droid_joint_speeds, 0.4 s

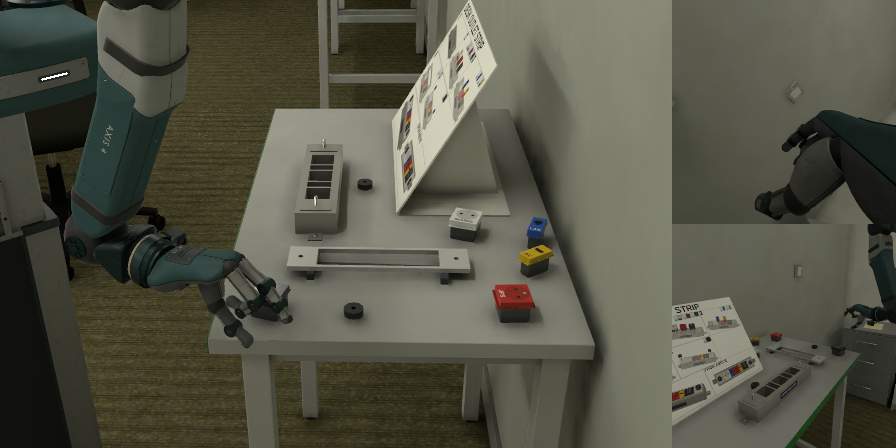R joints -24 80 126 -107 3, 455 197 960, 61 31 -73, 68 26 68, 42, tips 15 8 124, 15 87 126, 6 44 74. Torso joints 865. Base. Camera 1156 -211 1536, -71 52 -48, 60 80 -2

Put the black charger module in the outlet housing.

[-0.48, -0.37, 0.37, 0.71, 0.33, 0.66, -0.001, -0.004, 0.000, 0.000, -0.003, -0.002, 0.000, 0.000, -0.001, 0.000, 0.000, 0.000, 0.000]
